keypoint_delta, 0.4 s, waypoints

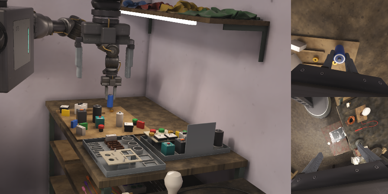R -91 180 912, 0 100 0, 95 0 30, 110. L -165 550 2075, 0 100 0, 96 0 29, 33. Camera 628, 2 25 97, 100 -7 0

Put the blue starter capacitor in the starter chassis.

R500500499 L517429438492501491509501507
